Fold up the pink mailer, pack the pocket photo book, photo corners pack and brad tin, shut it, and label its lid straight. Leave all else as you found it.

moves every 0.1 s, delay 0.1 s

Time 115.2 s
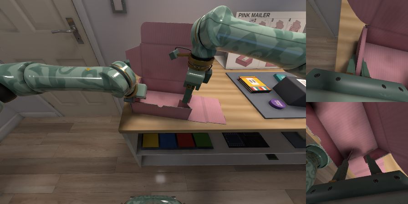C549 R534573320498600497538504592053e601528292 L484585333510582556599500483009e406536295 E500549

hold
R501491501501500499460 L501506501501501500490
R504478500501502499460 L500502501
R518482500502512499462 L500501501
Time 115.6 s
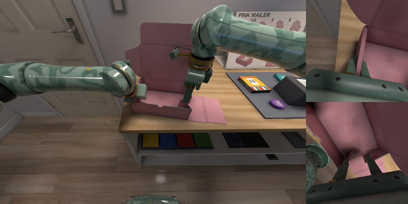C549 R535570319499600497539503592023e601524291 L483585332509583556599500483009e406536294 E500549

R534496501501522499500 L499501501501499500500
R541503506501525500500 L499501500501496500500
R542505512501524500500 L498501499501493500500
R543506517500524499500 L497501498501492500500
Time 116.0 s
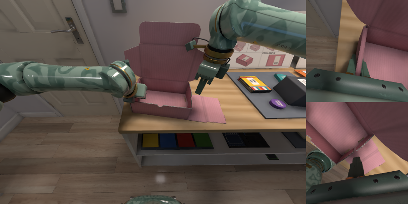C549 R549568321499600499565501576000e611523283 L483585332508583556599500486009e407535295 E500549

R543509519500523499500 L497501498501492500500
R544516521501520499500 L497501498501492500500
R543524522501517500500 L498501498501492500500
R542529518500516500500 L499501499501495500500
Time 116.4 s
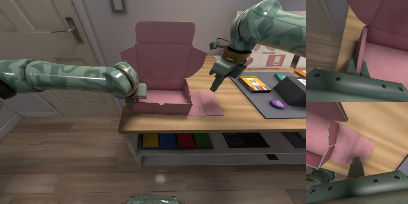C549 R568574330500600500586500551000e618527277 L482585332501582557600500498009e409533296 E500549

R539531512500515500500 L499502499501497500500
R525527506501509499500 L499504499
R509521502 L500507500
R500515500 L500508500
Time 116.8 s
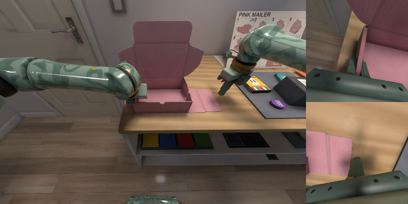C549 R581586334500600500593500536000e621533274 L481585331499582557600500501009e409533296 E500549

R499512500500500500500
R499507500
hold
hold
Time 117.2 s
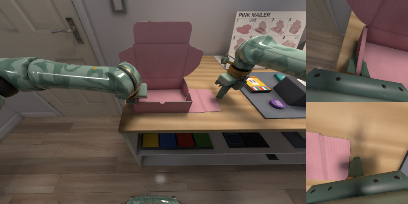C549 R581590334500600500593500536000e622534275 L481585332499583556600500502009e410533296 E500549

R491502499
R484501499500501500500
R485501499 L500508500501500500500
R492500500
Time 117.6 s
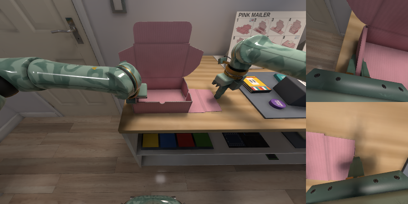C549 R578590334502600500594498534000e620534276 L481585332499583556600500502009e409533296 E500549

R492499500
R493498500501500502500
R493497499507499505500
R493497499514499507500
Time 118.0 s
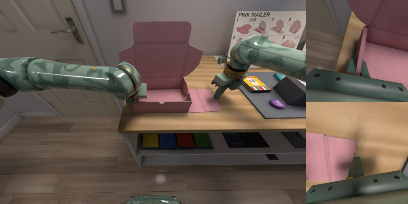C549 R577589334500600505594498534000e621534274 L481585332499583556600500502009e409533296 E500549

R493497500517499508500
R493496500517499509500
R494496500517499509500
R494497500517499508500
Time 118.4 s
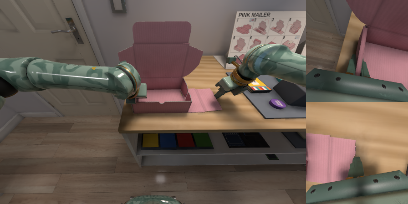C549 R577588334491595529594499533000e629538264 L481585332499583556600500502009e409533296 E500549

R494497499517502507500
R494497499515506507500
R494497498510511507500
R494497498505515507500
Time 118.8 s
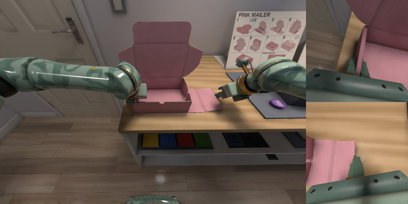C549 R576587334488586550597500523000e633540255 L481585332499583556600500501009e409533296 E500549

R493498498501516509500
R492498498499515512500
R492498498497513516500
R493497498497510518500
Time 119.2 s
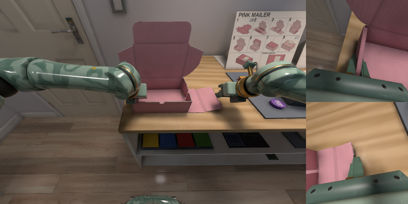C549 R576586333488584554599515498000e634540254 L481585332499583556600500501009e409533296 E500549

R496497502498505519500
R499497505499500519500
R500496505500499519500
R498492503500500518500
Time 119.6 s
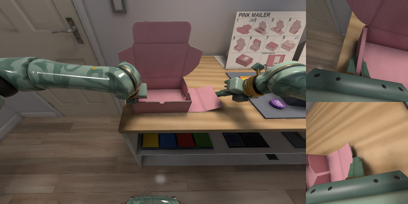C549 R575585334468579553591541493000e636540248 L481585332498583556600500502009e410533296 E500549

R494483501500500513500
R490474501500500508500
R487471501500500508500
R485474501500500511500
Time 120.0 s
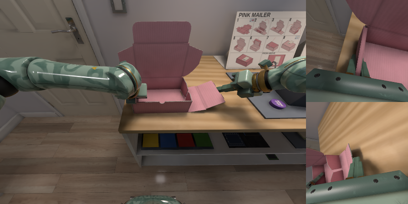C549 R572575335456573553583555493000e636539246 L481585332499583556600500502009e410533296 E500549

R483477500500500514500
R482480500500499514500
R489488501501499509500
R496496501501500504500
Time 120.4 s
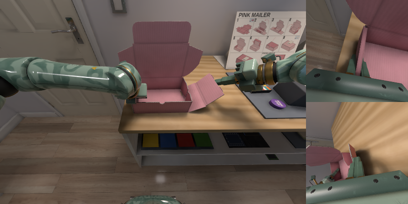C549 R565567335444564552572569493000e636539247 L481585332499583556600500502009e410533296 E500549

hold
hold
R497506499502496506540
R492510499505493511540
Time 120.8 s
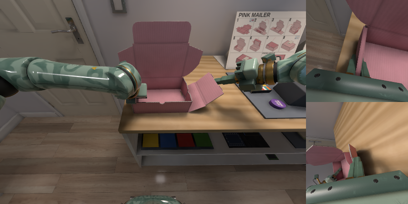C549 R564568334440561552569572496003e637539246 L481585332499583556600500502009e410533296 E500549

R481505499504496511540
R469497500501499508526
R462495499500499507500
R462499499500499507500
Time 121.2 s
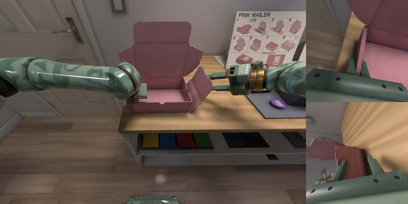C549 R553568334431550552559581501060e636542249 L481585332499583556600500502009e410533296 E500549

R466502499500500504500e493502519
R471502500501501501500e493500518
R473500499501501497500e492499520
R476500499500500493500
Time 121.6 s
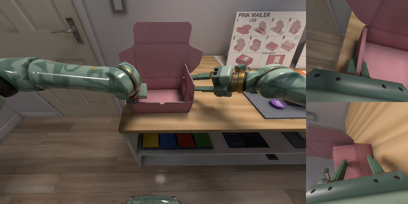C549 R540568334430548553557582501059e632542257 L481585332499583556600500501009e409533296 E500549

R482501499500500482500
R487504500500500471500
R490507500500500465500
R493510501500501463500
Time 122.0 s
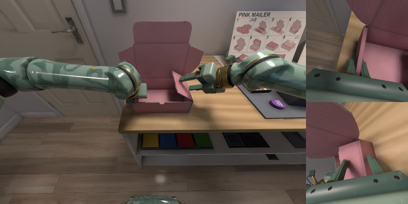C549 R533570333452570553583556502060e624537272 L481585332499583556600500501009e410533296 E500549

R496513501501501465500
R499516501501500468500
R503517501500500472500
R505515501500501477500
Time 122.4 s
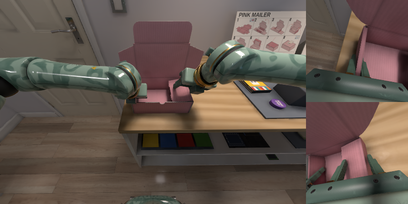C549 R533575333488583555599513502060e609529286 L481585331499583556600500501009e410533296 E500549

R504509501500501485500
hold
hold
R506504500499500500485
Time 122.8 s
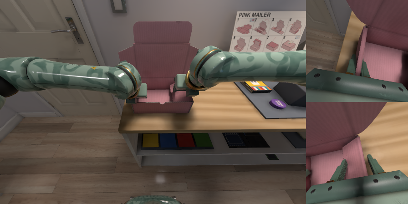C549 R534577333499584555600500502060e605526289 L481585331499583556600500501009e410533296 E500549

R509508501
R510515502502500500500
R509519502504500499500
R506514501
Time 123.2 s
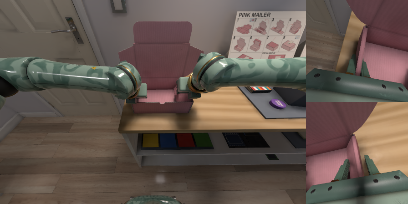C549 R537583334499582557600500502045e608531287 L481585331499583556600500501009e410533296 E500549

R503506501
hold
hold
R501501501500500500460
R501501501500500500460
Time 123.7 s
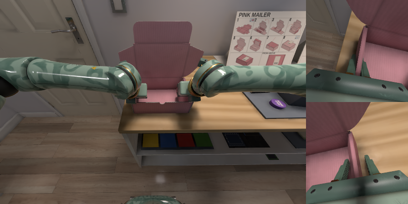C549 R537584334499582558600500502043e608532287 L481585331499583556600500501009e410533296 E500549

R504501501500501499470
hold
hold
R498503500499499500500
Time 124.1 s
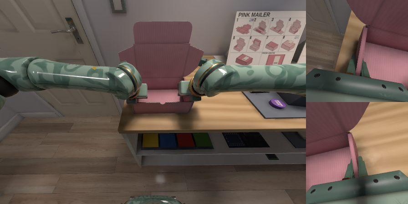C549 R538583334499582558600500501009e608531287 L482585331499583556600500502009e410533296 E500549

hold
hold
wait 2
R498509501499499501507e499501500
R498514501e500504500
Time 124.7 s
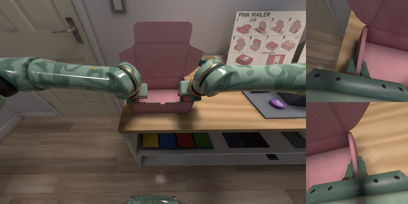C549 R538584334500582558600500501009e608531287 L482585332499583556600500502009e410533296 E500549

R498516501499499500507e500509501
R498516501499500500507e499510502
R498515501e501509501
R498515501e501509501
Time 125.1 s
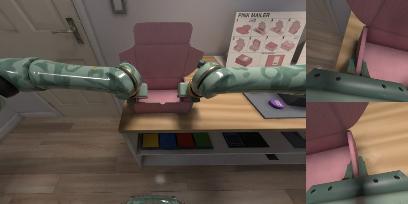C549 R538586334500582557600499501010e608532288 L482585332499583556600500502009e410533297 E500549

hold
hold
hold
R499506501502500501490 L499502502
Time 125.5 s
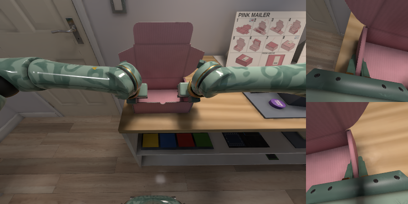C549 R538586334500583556600499501009e608531288 L482585332499583556600500502009e410533297 E500549

R500499499 L500497503501501501500
R500489499502501501500 L500487503
R500481499 L499479501
R500484498 L500484499
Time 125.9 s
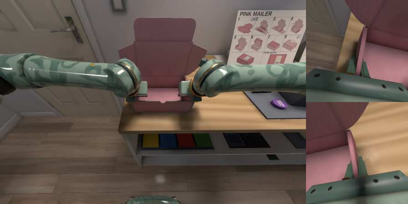C549 R538581333500582557600500500009e609529286 L482580331499582557600501500009e410529295 E500549

hold
R500500500500499500500
hold
L499500499
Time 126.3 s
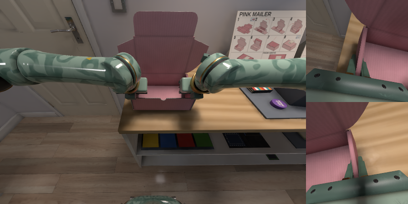C549 R538580333500582557600500500009e609528286 L482579332500582557600500500009e410528295 E500549

hold
B501494500
B503484500
B505473500
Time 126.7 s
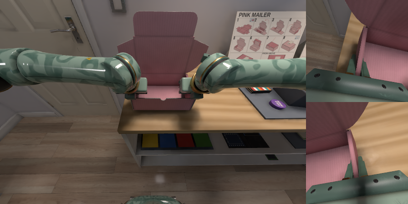C549 R538580333500582557600500500009e609528286 L482579332500582557600500500009e410528295 E500549

B507462500
B508453500
B509445500
B510440500
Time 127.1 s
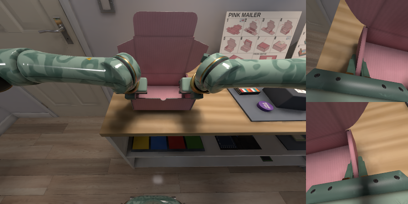C549 R538580333500582557600500500009e609528286 L482579332500582557600500500009e410528295 E500549

B511436500
B512436500
B512436500
B510440500
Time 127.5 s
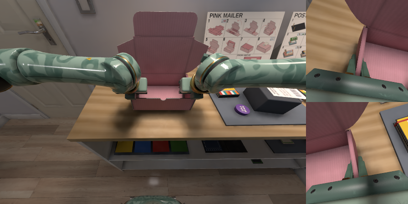C549 R538580333500582557600500500009e609528286 L482579332499582557600500500009e410528295 E500549

B509445500
B509450500
B507459499
R499500499 B505470499
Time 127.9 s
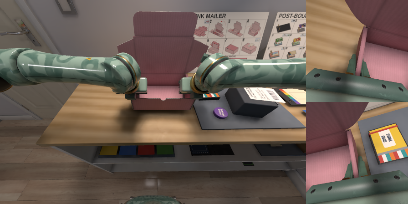C549 R538580333499582557600501500009e608528286 L482579331499582557600501500009e409528295 E500549

B503482500
hold
hold
hold
